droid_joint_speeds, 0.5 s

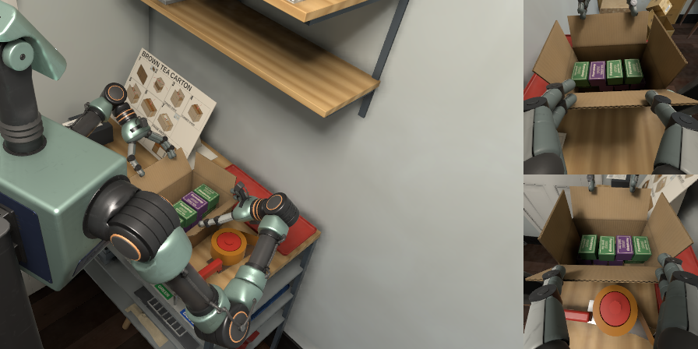R joints 8 29 102 81 -88 20, 482 -191 180, 15 79 -60, 99 -14 6, 126, tips 0 -75 146, 12 74 146, -12 74 147. L joints 29 2 78 58 -109 2, 531 67 180, -15 -79 -59, -97 24 -8, 100, tips 0 59 146, 12 -58 147, -12 -58 147. Torso joints 832. Base. Camera -374 -582 1178, 71 24 -67, 45 -88 16

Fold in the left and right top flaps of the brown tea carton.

[0.10, -0.07, 0.13, 0.09, -0.02, 0.20, 0.00, 0.000, 0.000, 0.000, 0.000, 0.000, 0.000, 0.000, 0.000, 0.000, 0.04, -0.08, 0.14, 0.17, -0.05, 0.24, 0.20, 0.000, 0.000, 0.000, 0.000, 0.000, 0.000, 0.000, 0.000, 0.000, 0.000, 0.000, 0.000, 0.000]
